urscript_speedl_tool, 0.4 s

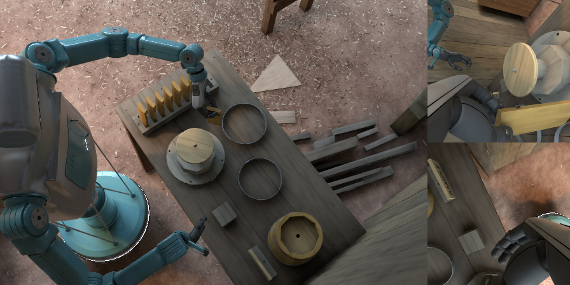R -13 1452 257, 49 42 76, -23 91 -35, 29, tips 15 24 124, 21 69 125, 4 69 125. L 22 1452 672, 60 78 -14, 31 -7 95, 11, tips 15 -34 124, 21 -60 125, 4 -60 125. Base. Camera 1683, 2 94 35, 100 -2 0

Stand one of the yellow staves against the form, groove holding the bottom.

speedl(in_tool([0.000, 0.000, 0.000, 0.00, 0.00, 0.00]), a=5) # right
rq_move(176) # right
set_thumb([0.000, 0.000, 0.000]) # right
set_index([0.000, 0.000, 0.000]) # right
set_middle([0.000, 0.000, 0.000]) # right
speedl(in_tool([0.036, -0.050, 0.034, 0.35, -0.03, 0.46]), a=5) # left
rq_move(255) # left
set_thumb([0.000, 0.000, 0.000]) # left
set_index([0.000, 0.000, 0.000]) # left
set_middle([0.000, 0.000, 0.000]) # left
set_base([0.000, 0.000, 0.000])
